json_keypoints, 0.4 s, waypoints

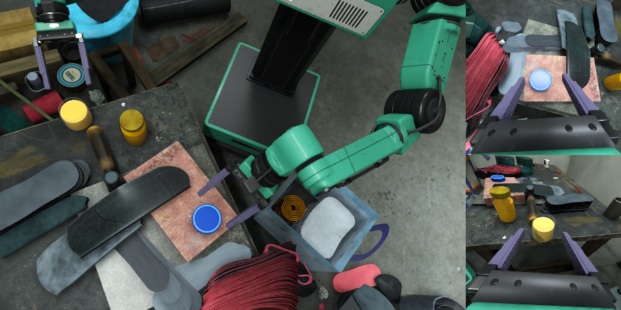R 441 -502 74, 76 50 -41, 55 -83 0, 80. L 604 -62 137, 50 -37 -78, -44 -89 14, 79. Camera 746 -107 832, -36 5 -93, -33 93 17
{"right": {"points": [350.0, -562.5, 123.7, 413.3, -460.4, 74.1, 468.7, -543.6, 74.0]}, "left": {"points": [544.4, -17.7, 231.2, 582.5, -106.1, 144.2, 625.8, -18.1, 130.1]}}

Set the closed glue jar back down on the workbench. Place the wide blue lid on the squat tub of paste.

{"right": {"points": [391.6, -535.6, 84.0, 455.1, -433.0, 35.5, 510.5, -516.2, 35.1]}, "left": {"points": [543.5, -39.2, 177.1, 590.8, -111.1, 79.9, 627.1, -19.0, 79.9]}}
